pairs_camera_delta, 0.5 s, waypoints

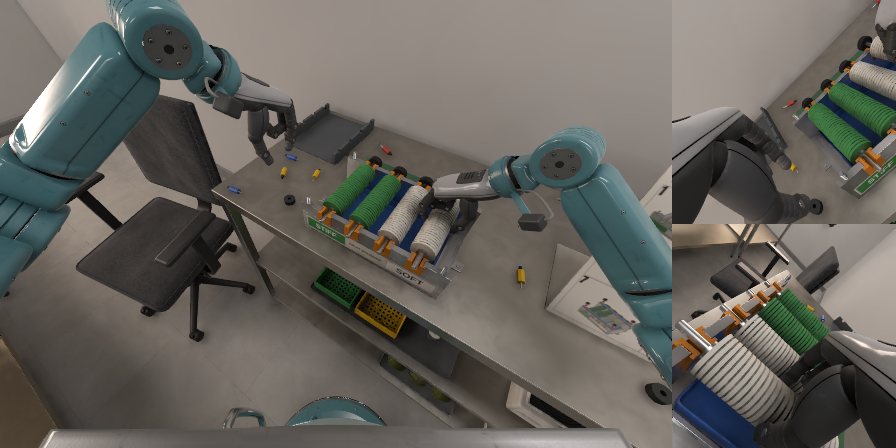R 209 -5 521, 1 61 79, -83 -44 35, 28, tips 16 18 124, 15 75 125, 6 45 63. L -101 -129 452, 0 62 78, -60 63 -50, 19, tips 15 -23 124, 15 -70 126, 6 -43 75. Base. Head 0 52. Camera 1358, 0 -62 -78

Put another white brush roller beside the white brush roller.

R: position x=+0 y=+7 z=+9 grip=-15 thumb thumb_x=+1 thumb_y=+19 thumb_z=-4 index index_x=+2 index_y=-18 index_z=-4 middle middle_x=+0 middle_y=+0 middle_z=+0 | L: position x=+0 y=+0 z=+0 grip=+1 thumb thumb_x=+0 thumb_y=+0 thumb_z=+0 index index_x=+0 index_y=+0 index_z=+0 middle middle_x=+0 middle_y=+0 middle_z=+0 | base forward=+0 left=+0 turn_left=+0.0
